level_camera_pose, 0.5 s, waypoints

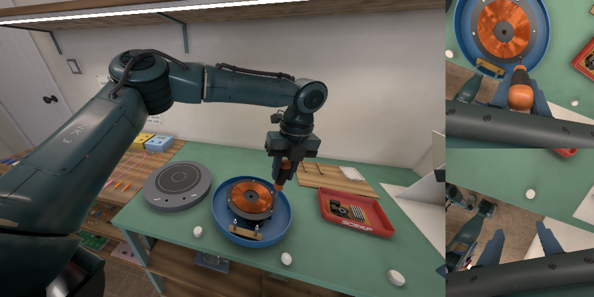R 410 306 116, 0 100 -1, 95 0 32, 54. L 163 271 314, -1 100 0, 100 1 -4, 29. Base. Camera 481, 0 51 86, 100 0 0
R602576279500600499595500532054 L541568328499600500600501496029 B500500500

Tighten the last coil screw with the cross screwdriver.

R603576279 L540569329499600500534500406000
